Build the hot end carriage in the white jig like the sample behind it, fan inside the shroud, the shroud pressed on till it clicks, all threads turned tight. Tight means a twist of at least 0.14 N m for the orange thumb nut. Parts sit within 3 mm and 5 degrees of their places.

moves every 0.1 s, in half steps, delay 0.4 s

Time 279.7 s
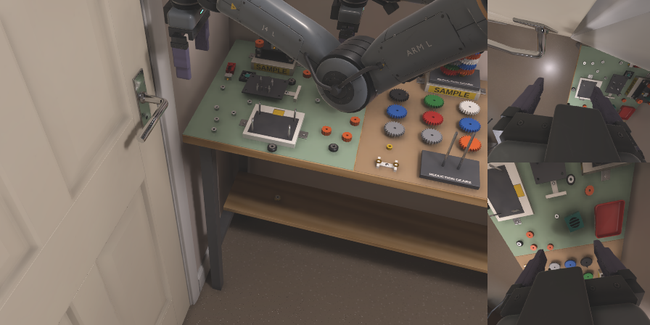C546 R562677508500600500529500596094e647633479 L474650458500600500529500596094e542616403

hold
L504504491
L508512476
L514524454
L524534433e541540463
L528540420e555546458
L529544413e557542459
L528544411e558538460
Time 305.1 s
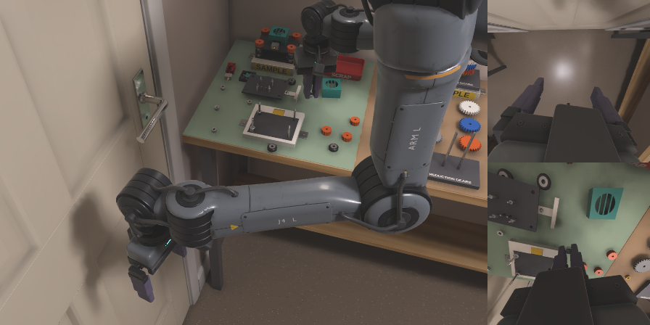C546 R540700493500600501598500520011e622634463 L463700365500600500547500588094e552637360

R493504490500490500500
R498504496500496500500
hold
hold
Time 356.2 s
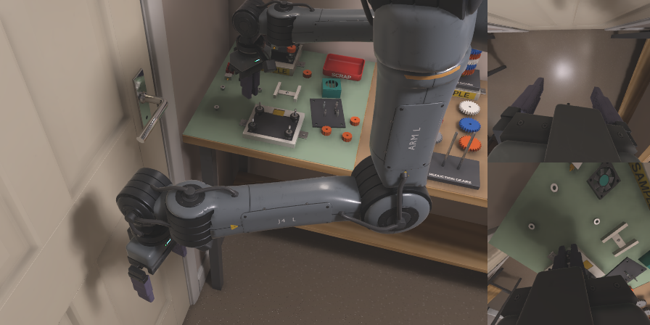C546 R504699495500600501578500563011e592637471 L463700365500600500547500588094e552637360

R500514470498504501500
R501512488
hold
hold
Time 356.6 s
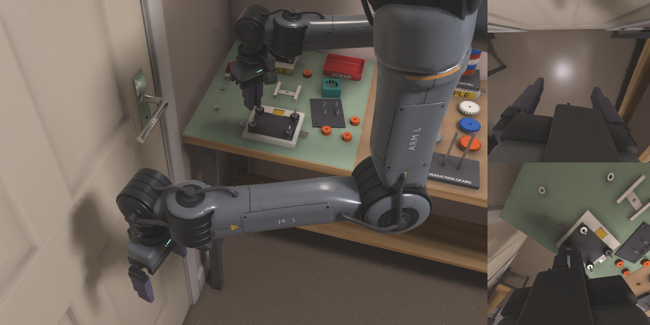C546 R505696475500600501583500555011e595637469 L463700365500600500547500588094e552637360

hold
R498504501
R499508503
R499512503
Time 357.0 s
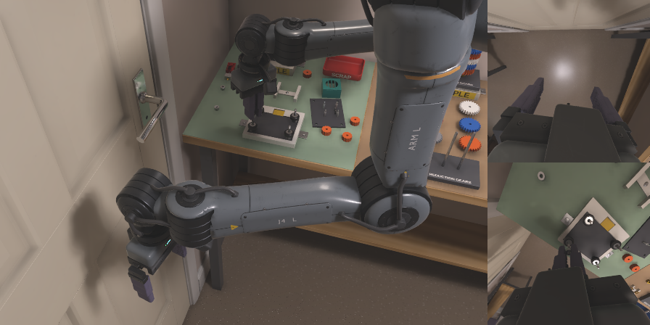C546 R505698473500600500584500554011e595637468 L463700365500600500547500588094e552637360

R500516500
R500522500
R500524500
R500520500
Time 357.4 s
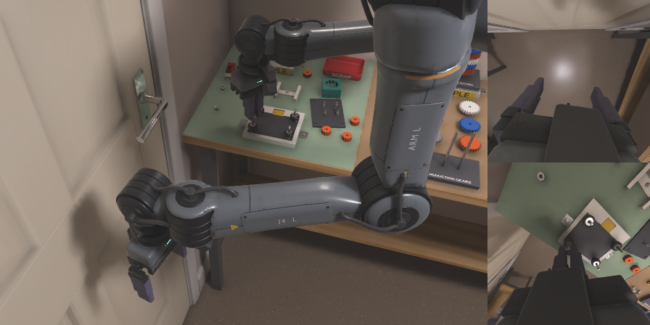C546 R505700473500600500584500555011e595637468 L463700365500600500547500588094e552637360

R500512500
hold
hold
hold
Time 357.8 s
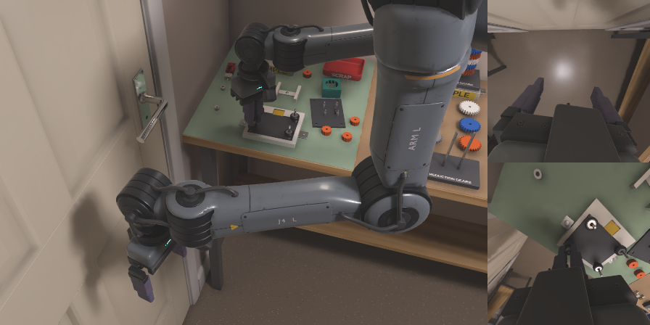C546 R505704473500600500584500554011e594637467 L463700365500600500547500588094e552637360

R500500500500500500516
hold
hold
hold
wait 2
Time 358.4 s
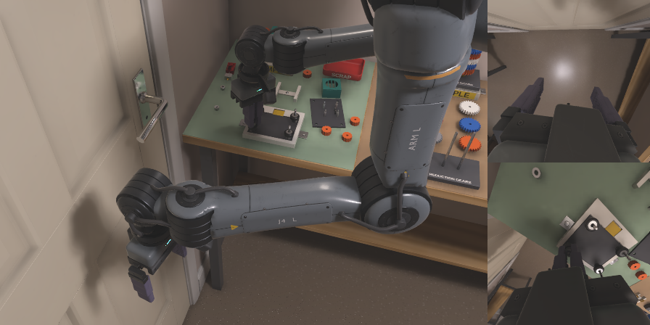C546 R505705473500600500584500555011e594637467 L463700365500600500547500588094e552637360

R500492500
R500476500
R500458509
R503442523
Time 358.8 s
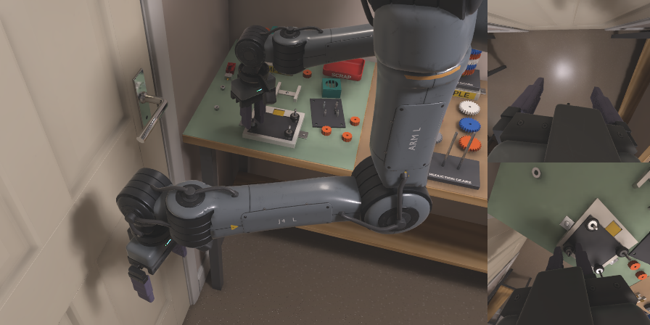C546 R505705473500600500584500555027e594637467 L463700365500600500547500588094e552637360

R505452549
R510482574
R511508589
R511522594
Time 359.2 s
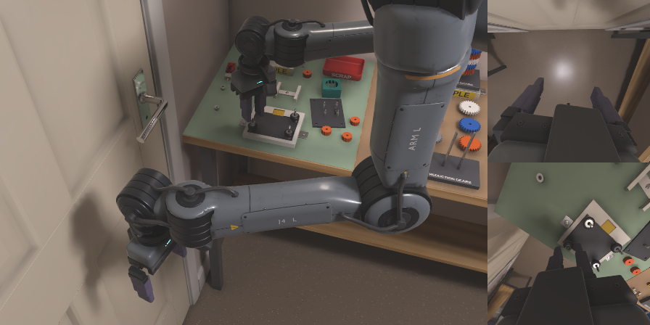C546 R505696476499600500584500555027e595637469 L463700365500600500547500588094e552637360

R510528592
R511528589
R511526582
R509524570
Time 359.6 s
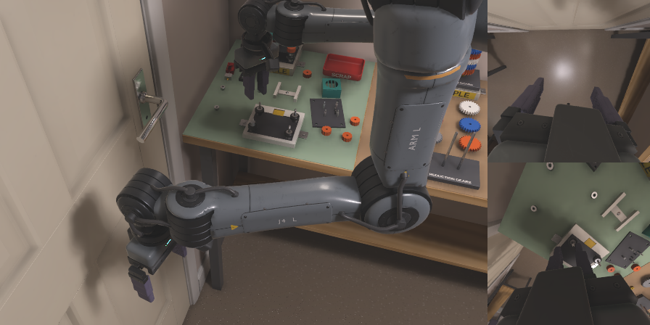C546 R508696494500600500584500554027e594637470 L463700365500600500547500588094e552637360

R505520549
R504518529
R501512515
hold
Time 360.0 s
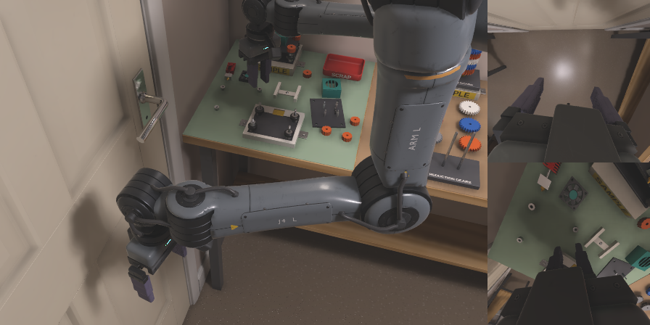C546 R510702512500600500584500555027e590637472 L463700365500600500547500588094e552637360

hold
hold
R502512499
R500526500
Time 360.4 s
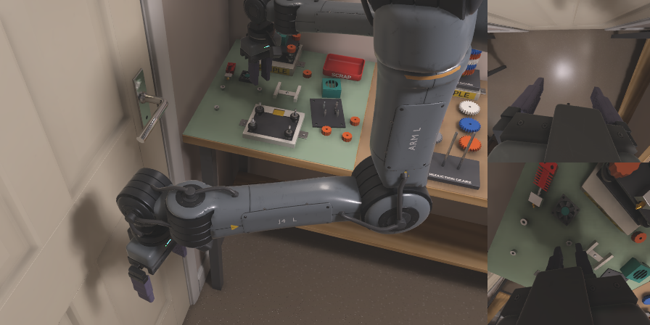C546 R510705516500600500584500555027e589636473 L463700365500600500547500588094e552637360

R500532500
R500532500
R500524500
R500516500
hold
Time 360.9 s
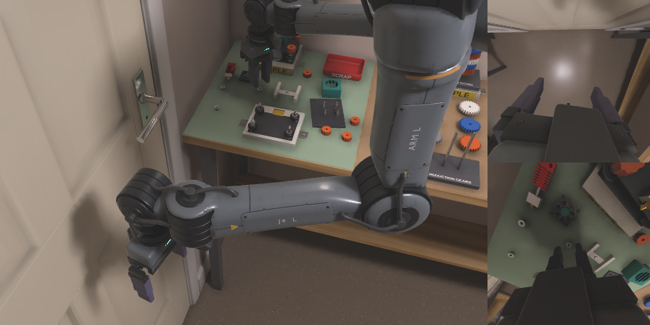C546 R510708516500600500584500555027e588636473 L463700365500600500547500588094e552637360

hold
R500500500500500500473
R500500500
hold
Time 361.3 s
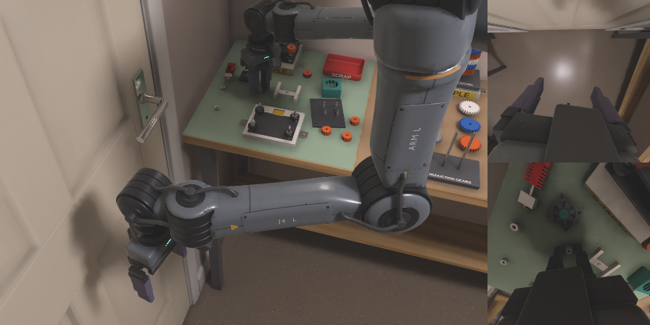C546 R510713516500600500584500554027e587636473 L463700365500600500547500588094e552637360

hold
hold
hold
hold
hold
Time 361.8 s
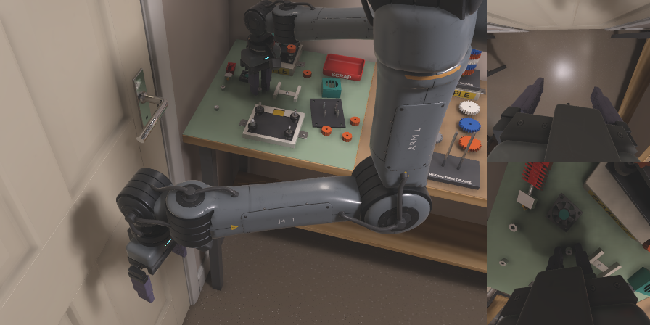C546 R510713516500600500584500554026e587636473 L463700365500600500547500588094e552637360

R500498500
R501484497
R500468491
R499454469
R500448444
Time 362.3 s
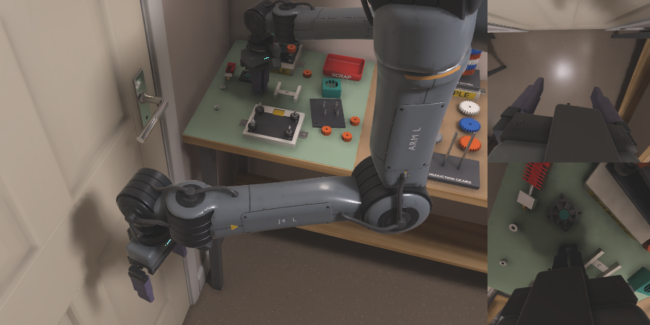C546 R510713516500600500584500554011e587636473 L463700365500600500547500588094e552637360

R500454423
R498466415
R498476420
R499484433
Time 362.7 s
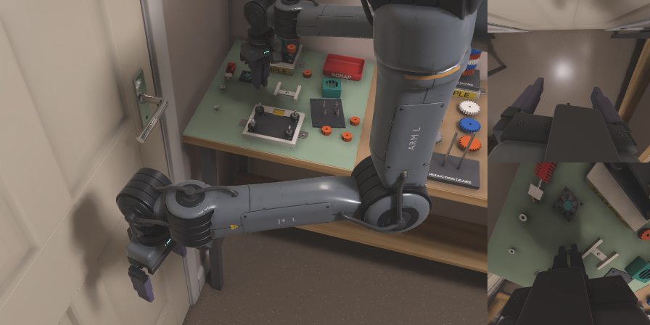C546 R510704509500600500584500554011e592637471 L463700365500600500547500588094e552637360

R498494454
R499502471
R500504487
R501502497
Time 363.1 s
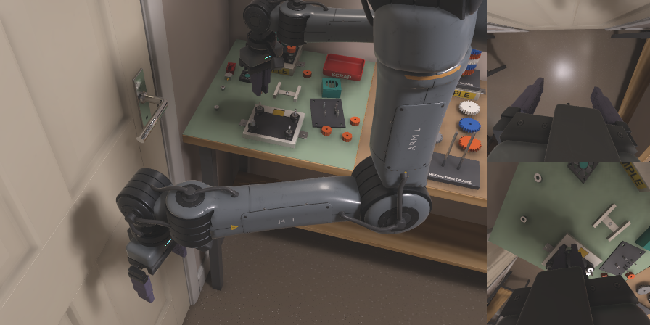C546 R510698492500600500584500554011e597637470 L463700365500600500547500588094e552637360

hold
hold
R498504501
R498508501
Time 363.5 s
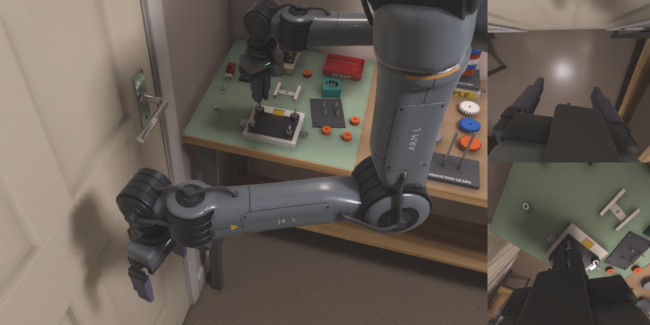C546 R510698488500600500584500554011e598637469 L463700365500600500547500588094e552637360

R498512501
R501516502
R501522502
R500526500
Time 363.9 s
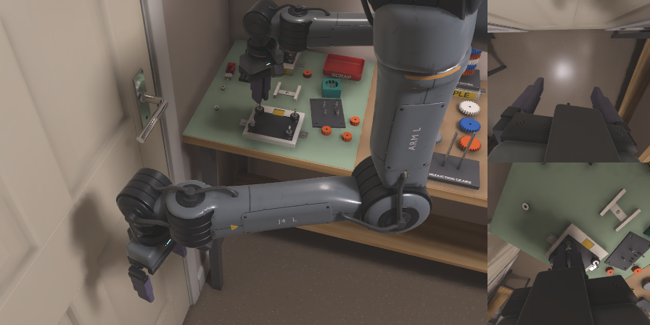C546 R510699489500600500584500554011e597637469 L463700365500600500547500588094e552637360

R499520498
R500510500
R500504500
hold
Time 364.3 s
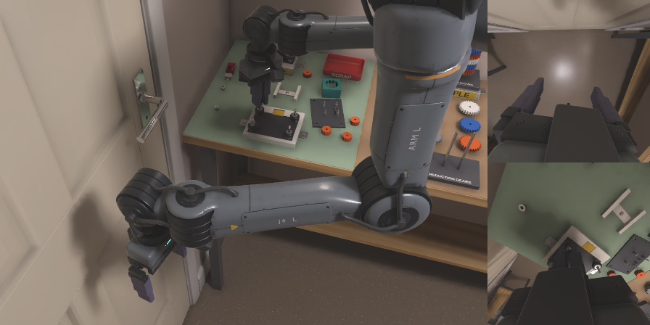C546 R510704489500600500584500554011e597637468 L463700365500600500547500588094e552637360

hold
hold
R500500500500500500516
hold
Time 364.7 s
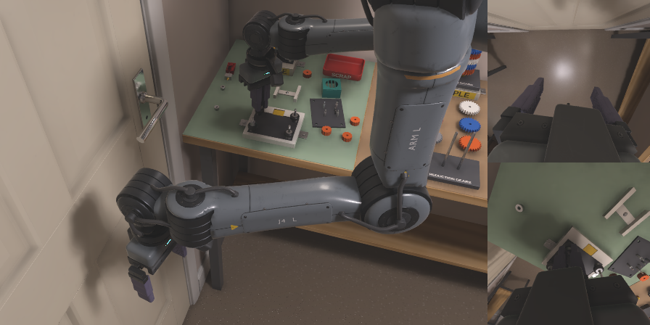C546 R510705489500600500584500555011e596637468 L463700365500600500547500588094e552637360

hold
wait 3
R500492500
R500478500
R490462503
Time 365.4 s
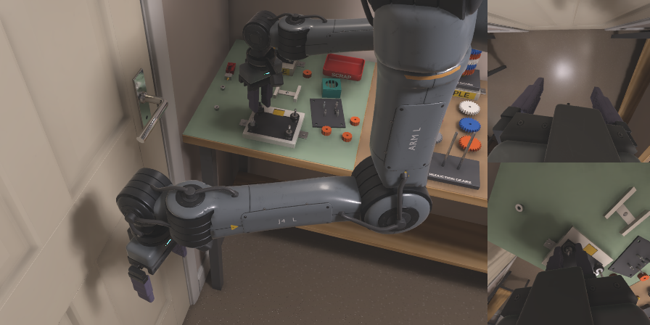C546 R510705489500600500584500554027e596637468 L463700365500600500547500588094e552637360

R472446508
R449454515
R426478523
R414500525
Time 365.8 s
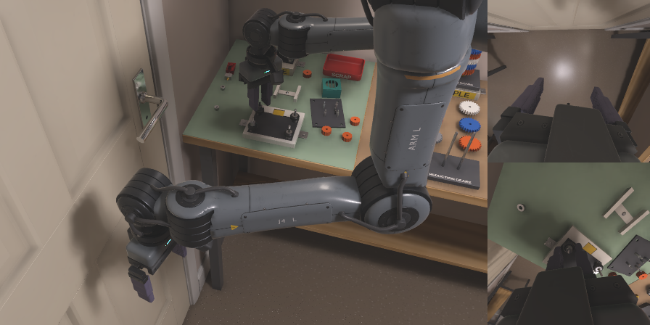C546 R510702489500600500584500554027e596637469 L463700365500600500547500588094e552637360

R412514526
R428526522
R449538515
R472540508
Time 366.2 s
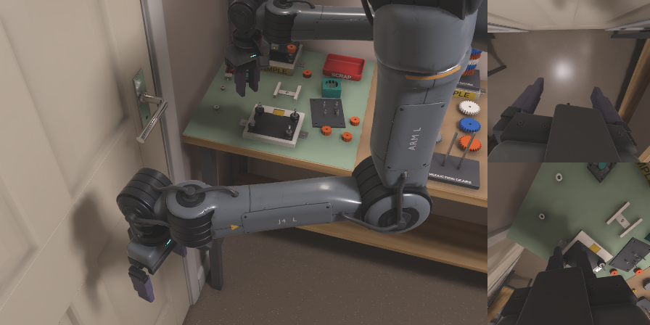C546 R497694493500600500584500554027e582635472 L463700365500600500547500588094e552637360

R488532504
R498520501
hold
hold
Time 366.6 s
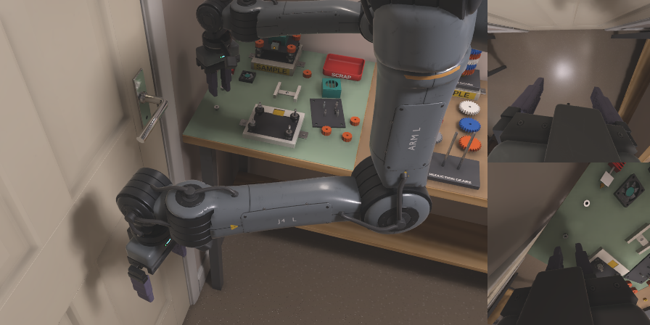C546 R483701497500600500584500555027e568630474 L463700365500600500547500588094e552637360

hold
R500520500
R500540500
R501540497
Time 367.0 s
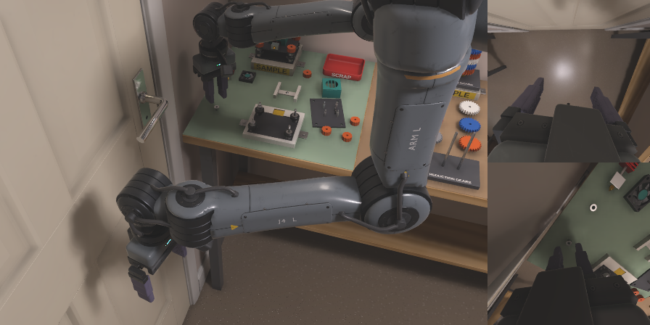C546 R482705497500600500584500555027e567630473 L463700365500600500547500588094e552637360

R501528497
R500514500
hold
R498500501
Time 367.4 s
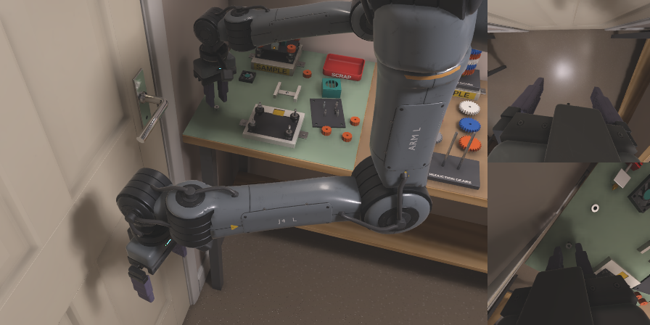C546 R482710497500600500584500554027e565629473 L463700365500600500547500588094e552637360

R500500500500500500473
R500500500
hold
hold
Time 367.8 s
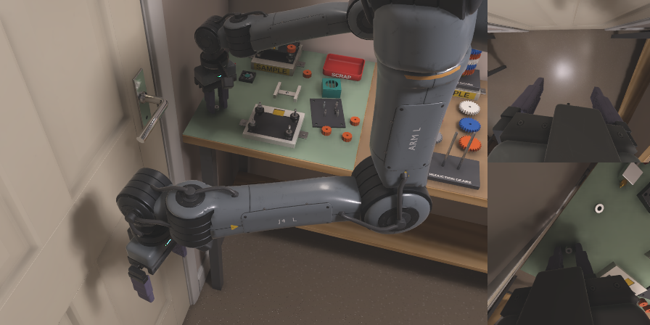C546 R482713497500600500584500555027e564629473 L463700365500600500547500588094e552637360

hold
hold
R500498500
R500482500
R506464499
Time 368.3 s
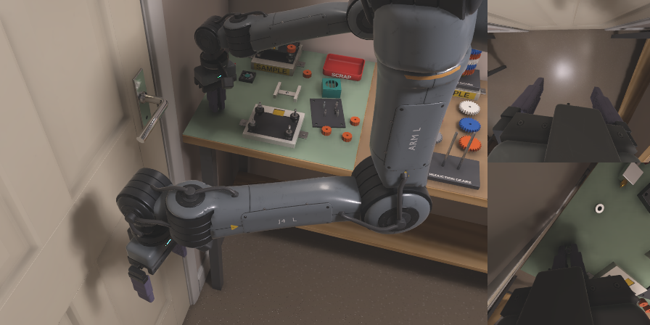C546 R482713497500600500584500555011e564629473 L463700365500600500547500588094e552637360

R526446493
R548436484
R574452477
R592476472
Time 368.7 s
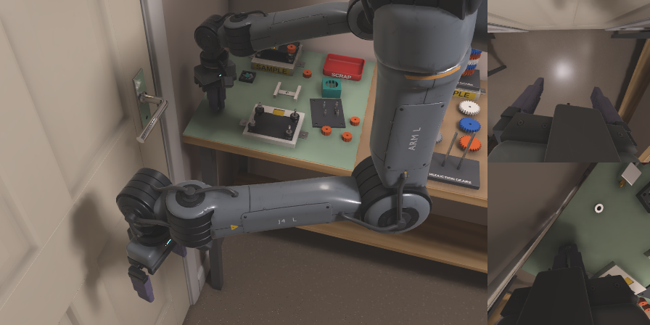C546 R482710497500600500584500554011e566630473 L463700365500600500547500588094e552637360

R604490470
R604494470
R602494471
R600494470
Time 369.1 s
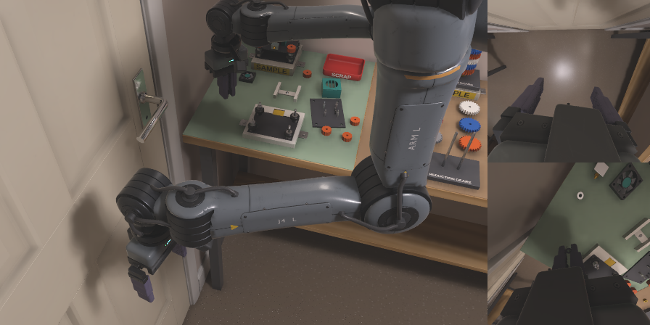C546 R494699493499600500584500555011e584636471 L463700365500600500547500588094e552637360

R590498473
R574502477
R549506486
R528510492
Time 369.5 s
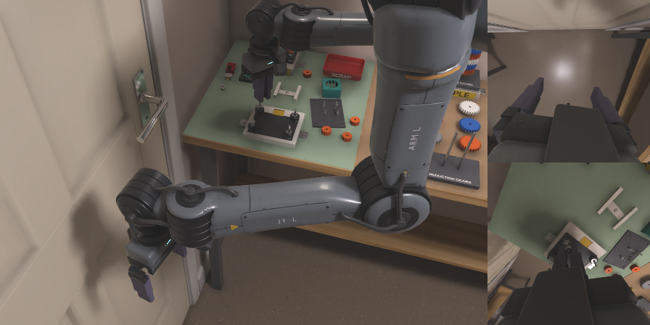C546 R517697487499600500584500554011e608637468 L463700365500600500547500588094e552637360

R512506498
hold
hold
hold
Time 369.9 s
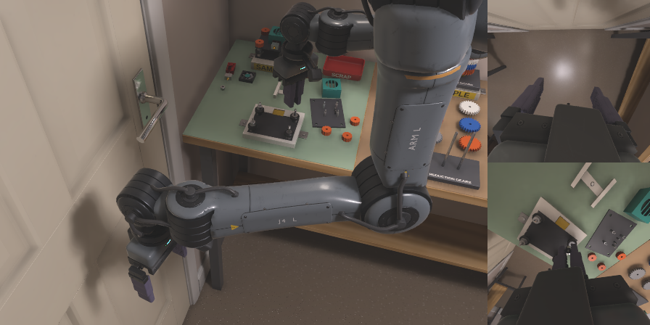C546 R531697482500600500584500555011e619635466 L463700365500600500547500588094e552637360

hold
R499504498
R499508498
R501512497
R502516499
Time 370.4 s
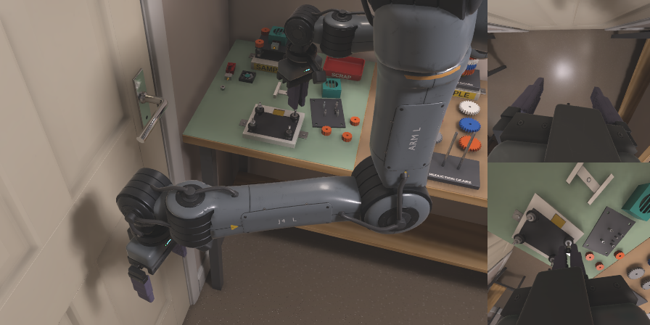C546 R532698482500600500584500555011e620635466 L463700365500600500547500588094e552637360

R500522500
R498526501
R500520500
R500510500
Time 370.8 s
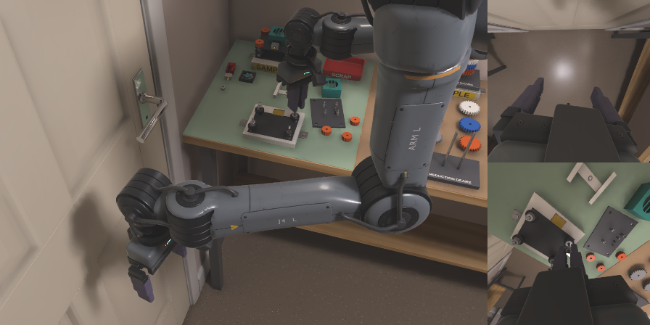C546 R532701482500600500584500555011e620635465 L463700365500600500547500588094e552637360

R500504500
hold
hold
hold
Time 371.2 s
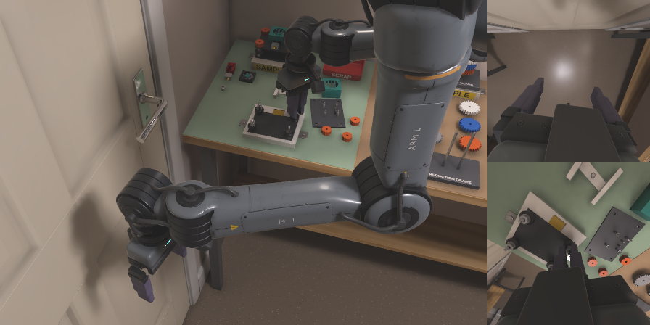C546 R532705482500600500584500554011e619635464 L463700365500600500547500588094e552637360

R500500500500500500516
hold
hold
hold
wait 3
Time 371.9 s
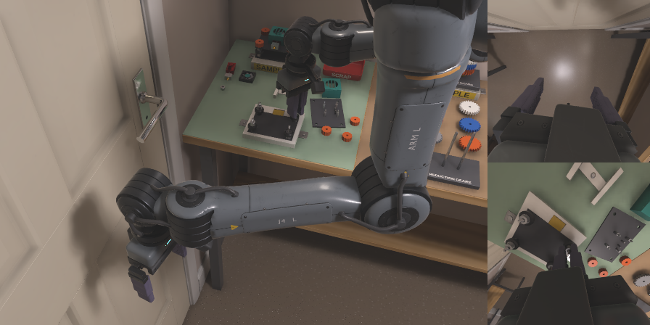C546 R532705482500600500584500555011e619635464 L463700365500600500547500588094e552637360

hold
R500492500
R500476500
R490460507
R471448522
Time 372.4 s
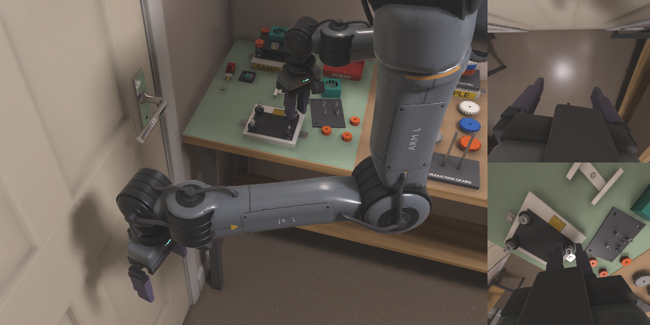C546 R532705482500600500584500555027e619635464 L463700365500600500547500588094e552637360

R451458539
R433486553
R422508559
R419514561
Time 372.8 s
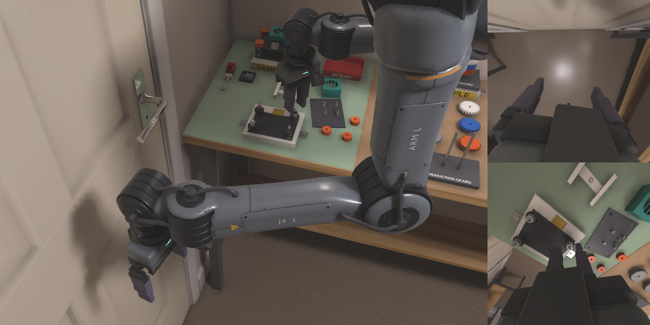C546 R529697484500600500584500555027e617636467 L463700365500600500547500588094e552637360

R422516561
R423516561
R423516561
R423516561
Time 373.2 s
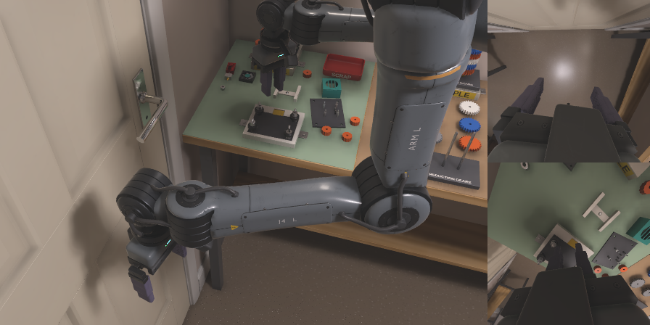C546 R513696497500600500584500554027e599637470 L463700365500600500547500588094e552637360

R430516555
R439516548
R455516535
R473514521
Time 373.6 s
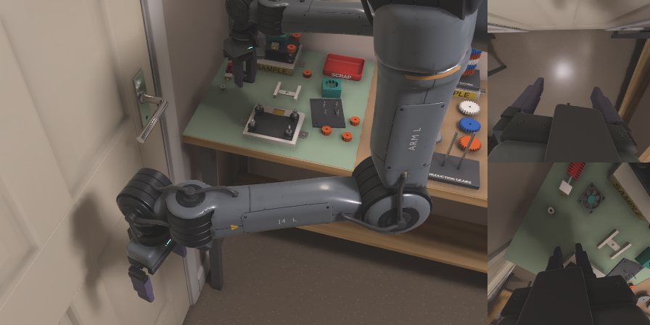C546 R498700508500600500584500555027e583635474 L463700365500600500547500588094e552637360

R488512511
hold
hold
hold
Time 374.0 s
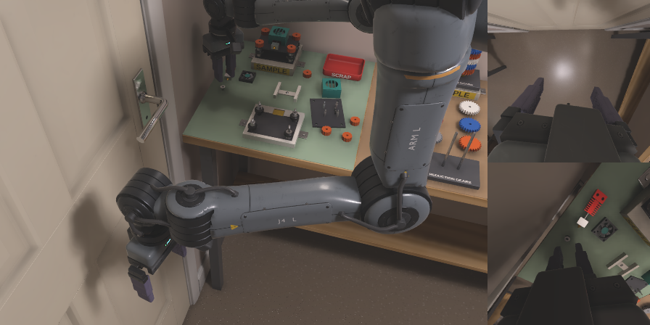C546 R486703518500600500584500555027e567629480 L463700365500600500547500588094e552637360

R500512500
R500524500
R499532498
R499532498
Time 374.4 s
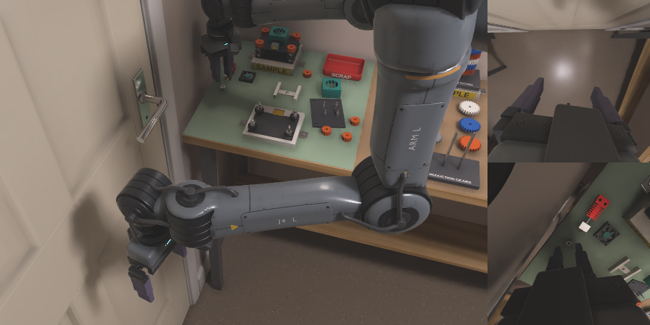C546 R485704519500600500584500554027e565628481 L463700365500600500547500588094e552637360

R500524500
R501516502
hold
R500502500
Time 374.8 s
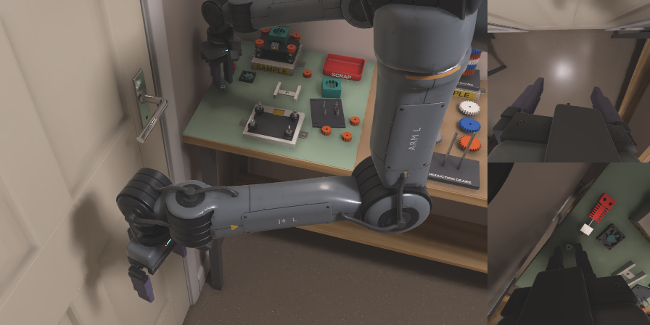C546 R485711518500600500584500555027e562627482 L463700365500600500547500588094e552637360

R500500500500500500473
hold
hold
hold
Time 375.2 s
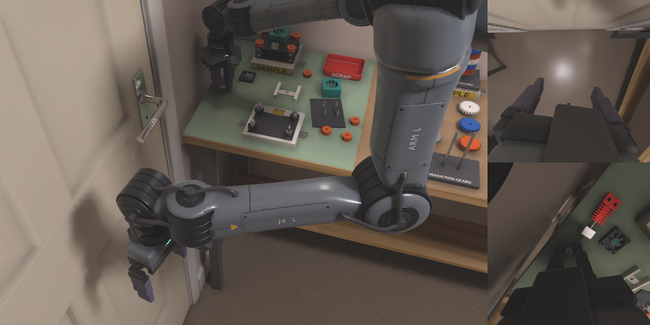C546 R485713518500600500584500555027e562626482 L463700365500600500547500588094e552637360

hold
hold
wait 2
R500498500
R502482499
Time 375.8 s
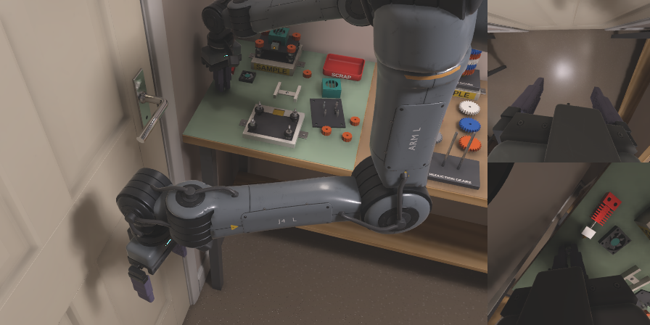C546 R485713518500600500584500555011e562626482 L463700365500600500547500588094e552637360

R504462495
R518444479
R534436457
R553454434
R564478419
R568492415
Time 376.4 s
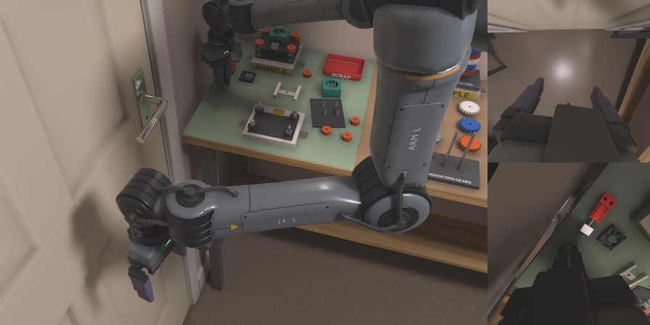C546 R486709518500600500584500554011e564628481 L463700365500600500547500588094e552637360

R568496415
R570496414
R571496415
R569496416
